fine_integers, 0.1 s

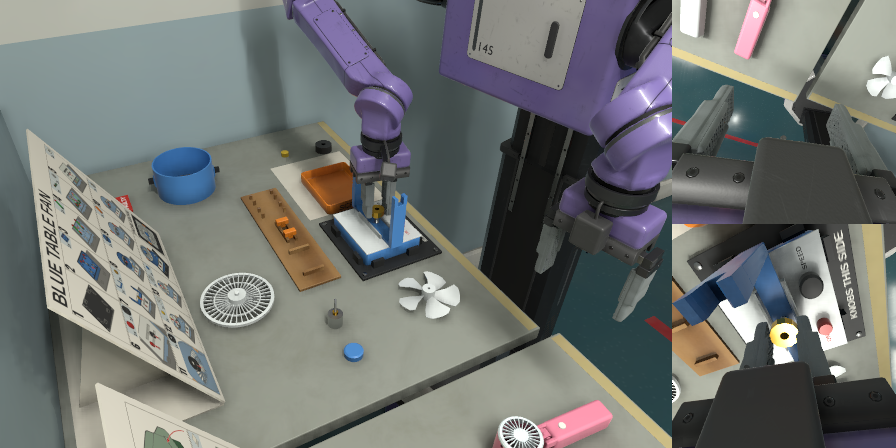R 371 -66 77, 0 0 -100, -91 42 0, 26. L 410 334 207, 0 0 -100, 0 -100 0, 94. Base. Camera 945 518 668, -50 -61 -61, -77 63 0
37118,-6565,7656,-16913,26428,-2,2626,40992,33430,20696,-31404,-51,41,9400,0,0,0

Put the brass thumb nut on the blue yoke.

37069,-6636,7494,-16911,26431,0,0,41006,33439,20681,-31406,-51,43,9400,-12,0,2
